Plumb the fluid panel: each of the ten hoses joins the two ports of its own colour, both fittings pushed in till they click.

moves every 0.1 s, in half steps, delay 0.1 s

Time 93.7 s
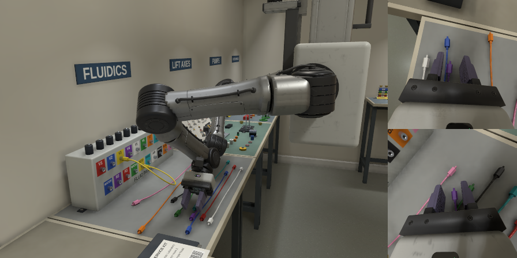C514 R507610553468557575592500539036e541541586 L498610446471557423406500535036e479530429

R499524503 L501524502
R500520500499500498500 L500520500500498500500
R498514501 L500516500
R495508498 L495508503
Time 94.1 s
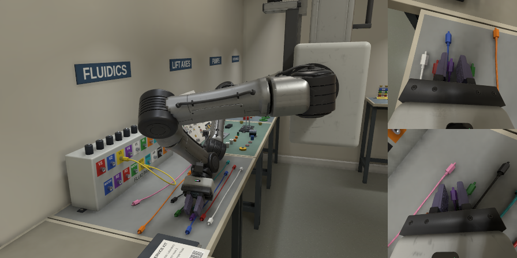C514 R507614553469558576592500538022e541543585 L498614446472557423406500534022e479533430

R492504497 L490502503
R491500496 L487500505
R491500496 L487500505
R494502496 L488500506
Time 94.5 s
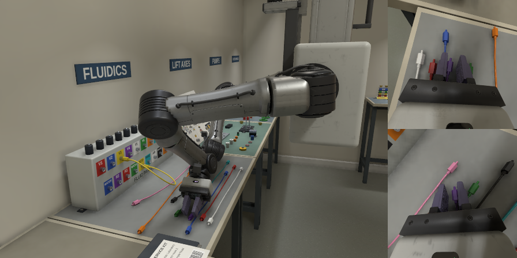C514 R505615553469558576592500538022e541544584 L496615447472557423406500534022e480533430

R497506499 L488500504
R500508500 L492502502
R500508500 L496506502
R500506500 L498508501
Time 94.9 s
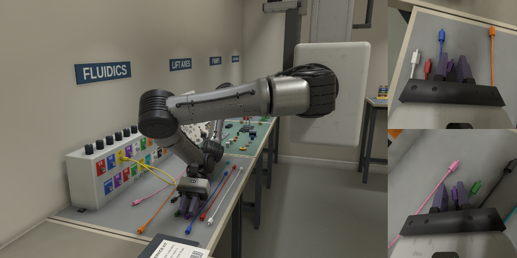C514 R505616553469558576592500538022e541545583 L495615448472557423406500534022e480533430

L500510500
hold
R500502500500500500478 L500504500500500500478
hold
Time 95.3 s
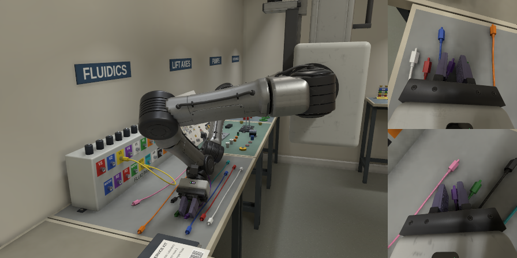C514 R505616553469558576592500538022e541545583 L494616448472557423406500534022e480534430

hold
hold
hold
hold
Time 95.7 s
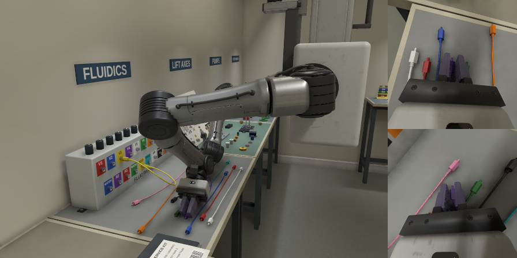C514 R505616552469557576592500538013e540545583 L494616448472557423406500534013e480534431

hold
hold
R498474501500498500500 L498474501502506499500
R496444500499492503500 L490442503502512499500
R486414498498482505500 L473412509500526500500
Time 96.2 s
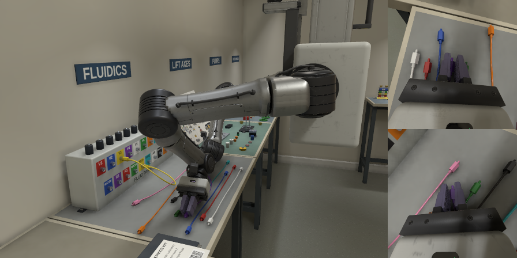C514 R505613552468557575592500539013e540544583 L494613448470558424407500537012e480533430

R477402494496474506500e503420528 L457402517498540501500e495406498
R469406482494470510500e502420521 L447408527500552500500e502402504
R461418473492468511500 L441420534500556500500
R452428459491466513500 L434434543500556500500
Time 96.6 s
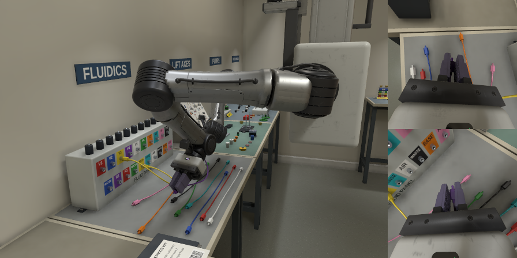C514 R500594550451558566583507556013e541530588 L485594452449558436422500562012e479515429

R445434449489468514500 L429444550498556501500
R439440441487470514500 L425452556500556500500
R436444436487470514500 L426458558500556500500e505468466
R434448433486470512500 L427466560500556500500e499496445
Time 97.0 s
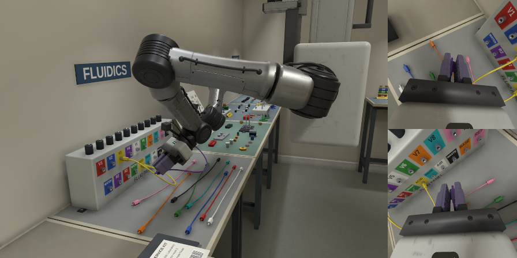C514 R488581539433557548568519571013e540520588 L470583463428558461452500588012e481500427

R434452428484472513500 L430474561500556500500e496514439
R433454426484474513500 L434482560501556502500e496522444
R431460425485474510500 L440492558503558501500e497532437
R429466422486476507500 L450510548502558499500e498548434
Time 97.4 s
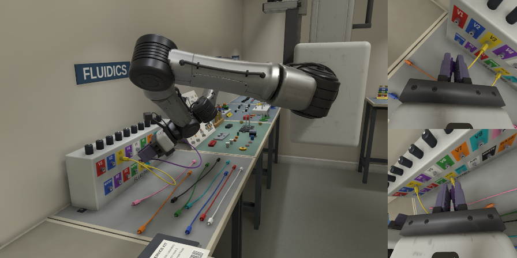C514 R475571525421555528551532580013e537515584 L456578475419557491490501599012e480501417

R428478420488476506500 L461528538502556499500e499560433
R431504425489480505500 L470558529502552499500e501588441
R436532436491482505500 L475584522503544501500e500594453
R451560462e484526472 L480596513501528502500e501584484
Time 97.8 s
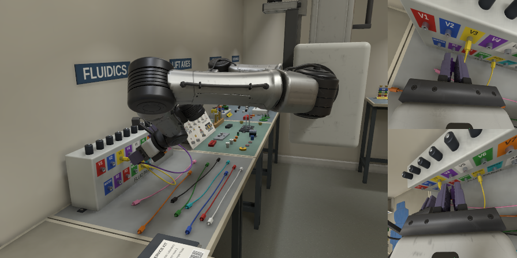C514 R460569509416553511536540584013e532516575 L448585483422558522528501596012e480513405

R467578488498494501500e487552475 L479592511500512500500e498544501
R467570506e494554483 L472572512e498548519
R462550508e494542483 L465548515e499536521
R461524507e494518483 L466526513e498518519
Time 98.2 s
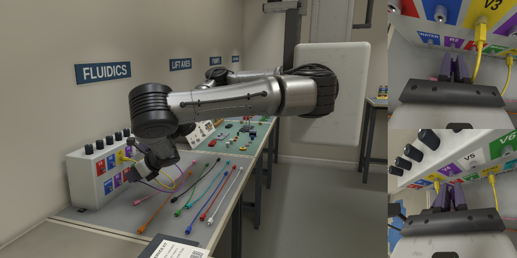C514 R452582506415552507532542585013e529525569 L443601486424558529536501593012e480526405

R471512504e496508488 L470510511
R484504504
L494500501
hold
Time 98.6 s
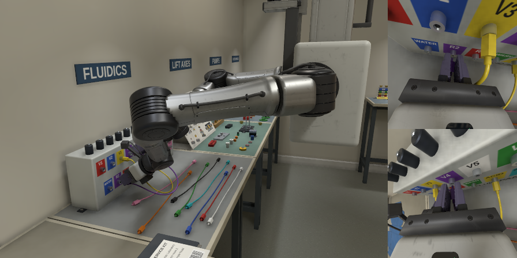C514 R446584507415552507532542585013e528527566 L438604487423557529536501593012e480529408

L498500501
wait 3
R493500504500502500500 L492502502
R488500506499502503500 L485502505
R485500505 L479500508
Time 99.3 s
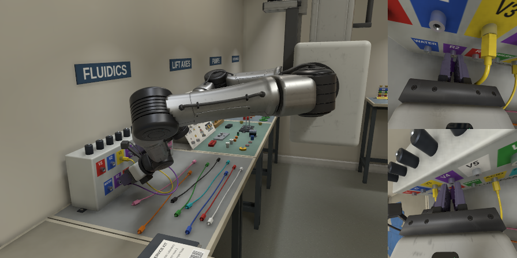C514 R446584507415552507533542585013e528528566 L438604487423557529536501593012e480529408

R488502506 L478496509501500502500
R484502508 L471494508501500502500
R481502507 L461492511502500504500
R478502509 L454488512
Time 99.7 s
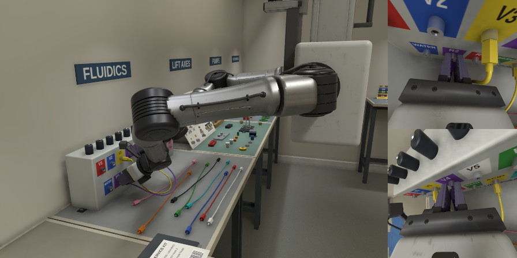C514 R445584507415551507532543584013e528528566 L436604488423557530537501593012e479529409

R476502510 L448486513503498505500
L454486510
R476500510 L452486511504498507500
R470496515503502501500 L458488510503498505500
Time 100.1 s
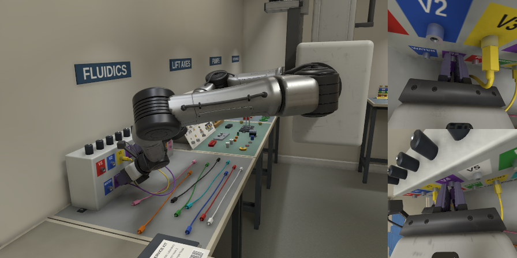C514 R445584508415551507532543584013e528528565 L435604489424558530537500593012e479529410

R464492521504502503500 L464492509502498504500
R457488526503502505500 L472496507
R451486532504502507500 L479500508501498502500
R455486530 L481500507
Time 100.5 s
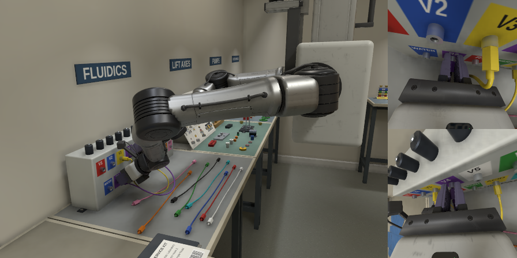C514 R444584508415552506532543585013e528528565 L435604489424557530537500593012e479529410

hold
R469490523504506507500 L487500505499500498500
R482494514503506505500 L494500501
R494496505502504504500 L500500500
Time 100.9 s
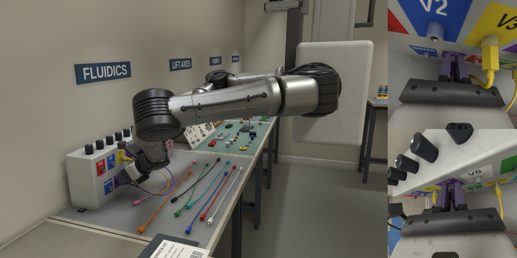C514 R443584508415553506532542585013e528528565 L435604489424557530537500593012e479529410

R503500501501504502500 L505500497
R505500502
hold
R505500502
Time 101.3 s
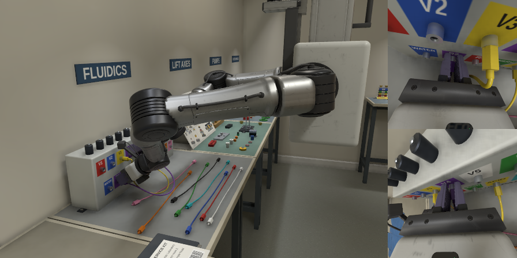C514 R443584508415552507533543584013e528529566 L435604489424557530537500593012e479530409

hold
R502500499500500500500 L502500499500500500500
hold
hold
hold
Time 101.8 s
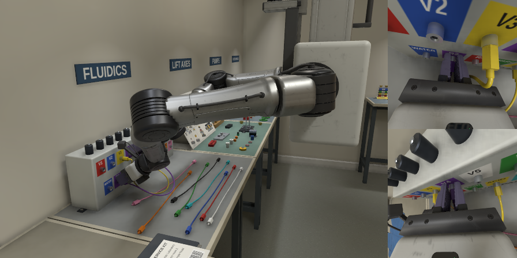C514 R443584508415552507533543584013e528529565 L435604489423557530537500593012e480530409

R502500499500500500510 L502500499499500498510
R502500499500500500509
hold
hold
L500500500
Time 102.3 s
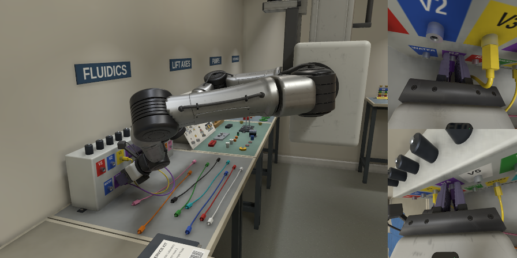C514 R443584508415552507533543584016e528529565 L435604489424557530537500593020e480530409

hold
R501500502
R520488503500502500500 L515484495500498500500
R542474508502506499500 L535462485500496500500
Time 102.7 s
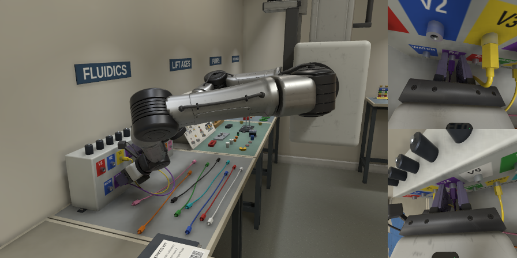C514 R444584508415552507533543584022e528529566 L436604488424557530537500593021e480529409

R558476531504514498500 L546432481501490497500
R565494561505526497500 L544414480501482497500
R555520591506536495500 L527410486499476498500
R541542607508544494500e518518531 L509420491499470498500
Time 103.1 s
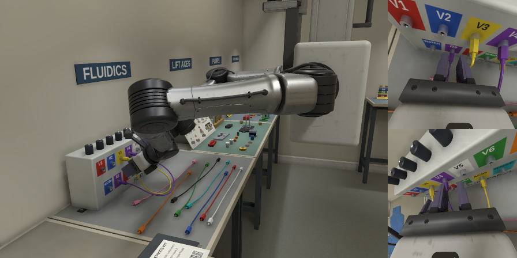C514 R454581514416552516541541582022e531526572 L443592485422558525531500595022e480522404

R531556610509550491500e514528520 L498438492499466498500
R530556604509554491500e509530509 L495456491499462498500
R533554595510556488500 L494474488499460498500
R536550587511554486500 L495488487499460498500
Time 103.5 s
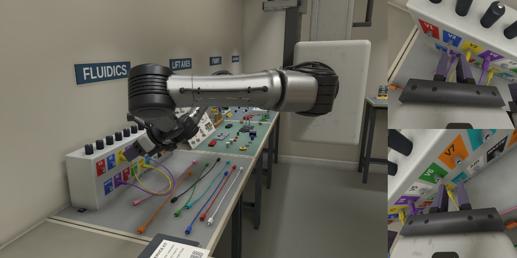C514 R462590535430555545568534565022e534530577 L444579483419559507508500600022e479515407

R538542579510554484500 L499496485499460498500e496502536
R542536577508554485514 L500504482500458500514e497506533
R546526573505554484500 L502508481500458500500
R553522569504554482500e508520507 L504516478499458498500
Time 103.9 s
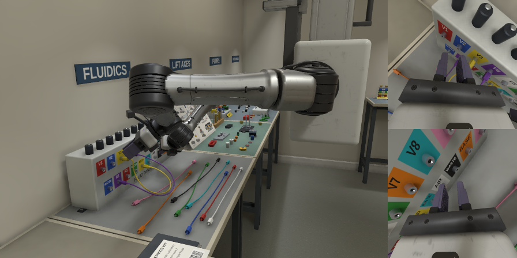C514 R469599552458557571591522536022e535537577 L444577480421559483479500598022e479516413

R559510562503554483500 L508520476502460499500
R564508555501552484500e512508514 L510534475500460500500
R575504541499554485500e507494514 L515552477498460501500
R583496527500554487500e502476513 L520566481498462501500
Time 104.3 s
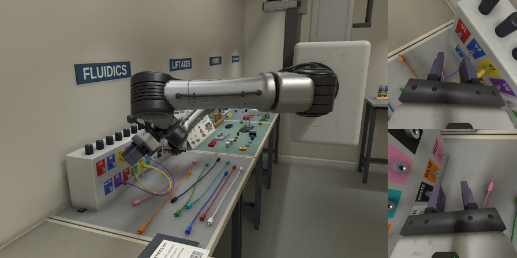C514 R481602566494559581600510500036e537540580 L445582475430560462452500588036e478521418

R580496511501548488500e500478509 L520578486499466503500
R574504500500540491500e503482510 L518582486497472504500
R558516495501528493500e498488501 L515578490496480502500
R537528497500518496500e494494492 L511568495498488501500
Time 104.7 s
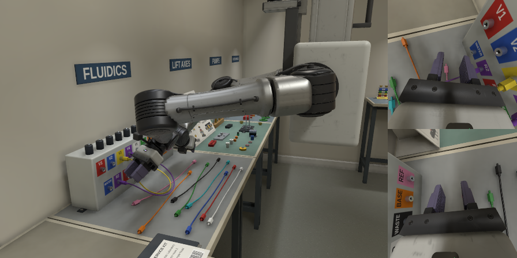C514 R497602569526558577594502467036e538536582 L449597472441558445432500573036e479533424

R516530496499510498500e491500487 L504550498
R505528497e491500487 L502536499500498500500
R502518499e493500490 L500520500
R500508500500500500500
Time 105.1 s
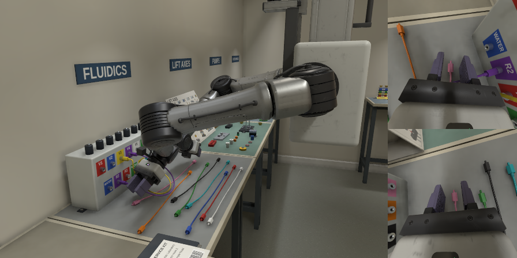C514 R502608568534557575591500458036e536536580 L450608471444558441428500569036e481540428

R500500500
hold
hold
R497510499500502500492 L498504501500506500496
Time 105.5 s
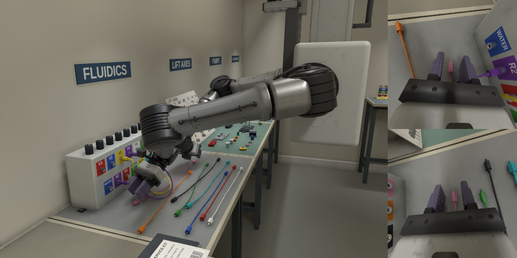C514 R503609568534557575591500458036e536536580 L450609471444558441428501569035e481541428

R496522497 L495510503500512500500
R497530495 L494516501500514500500
R498532496 L496522500500514500500
R500528500 L498526501500510500500
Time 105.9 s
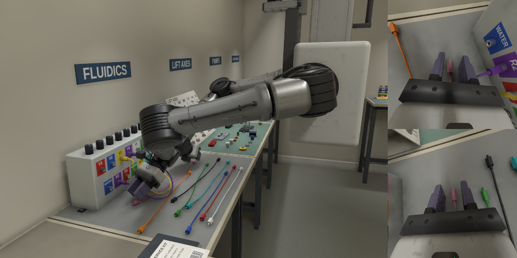C514 R502613568535557574591500457031e536539578 L449611471440558444432500574031e481541427

R501520502 L498528501
L499524503
R500506500498500501500 L500516500
L500508500
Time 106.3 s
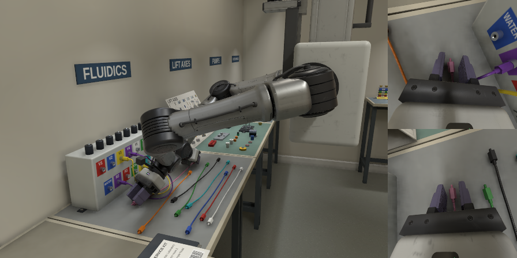C514 R502616568535557575590500457028e535541577 L449616471438558447435500576031e482544428

hold
R500506500500500500472 L502506499500500500469
hold
R500506500498500501500
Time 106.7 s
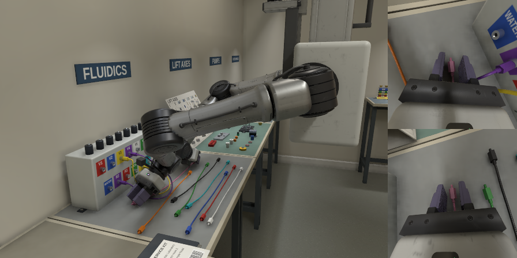C514 R502616568535557574590500457028e535541577 L449616471437557447435500576032e482544428

hold
hold
hold
R504506500 L501506497
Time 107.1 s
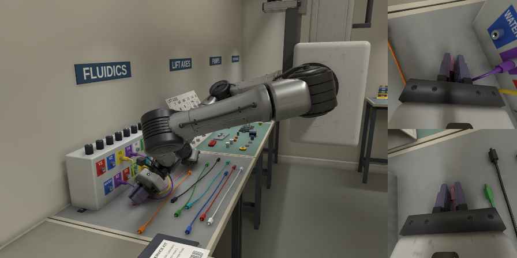C514 R501616568535557574590500457013e535541577 L449616472437557447435500576013e482544428

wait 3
L504494495
L507482492
L512484487
L516496483
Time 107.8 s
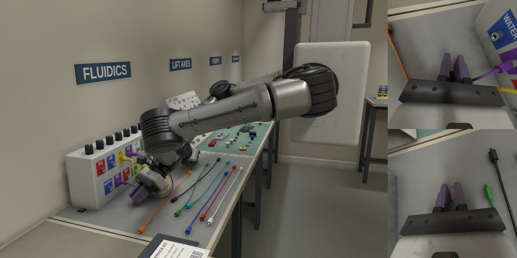C514 R502616568535557574590500457013e535541577 L450614471437557447436500576013e481543427

L515510486
L509516491500500500510
L502512495500500500506
L500506496
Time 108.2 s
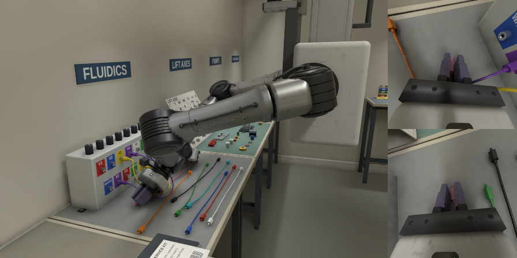C514 R502616568535557574590500457013e535541577 L452616469437558447436500576013e481544425

hold
hold
L502502499
L502504499
L499506498
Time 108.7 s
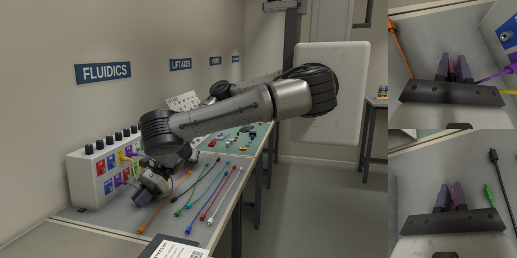C514 R502616568535557574590500457013e535541577 L452616468437557447435500576019e481544425

L499506498500500500490
L499506498500500500481
hold
hold
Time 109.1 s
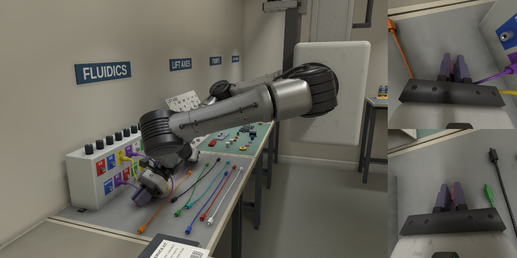C514 R502616568535557574590500457013e535541577 L452616468437557447435500576013e482544425

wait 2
R498494501
R492482502
R483484506
R478496509
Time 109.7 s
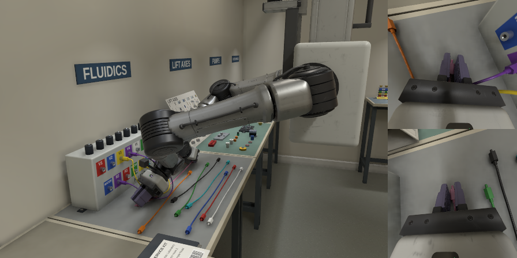C514 R500614568535558574590500457013e535540577 L452616468437557447435500576013e481544425

R483510506
R490514503500500500510
R498512501500500500506
hold
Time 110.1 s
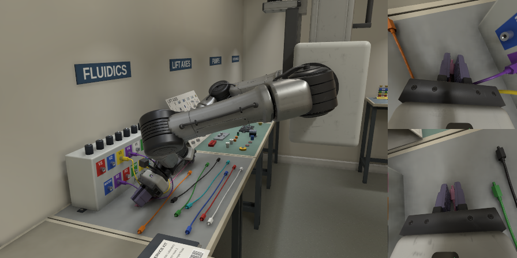C514 R497616569535558574590500457013e535541575 L452616468437557447435500576013e482544425

hold
hold
R501502502
hold
R501504502
R501506502500500500481
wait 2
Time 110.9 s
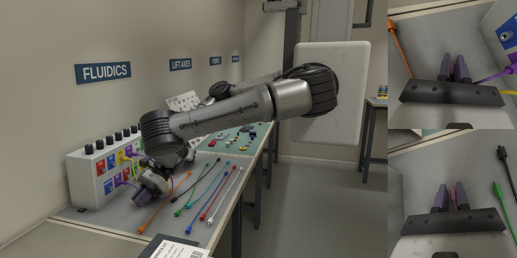C514 R497616569535557574590500457019e535542575 L452616468437557447435500576013e482544425

hold
hold
hold
R502500499 L502500499
hold
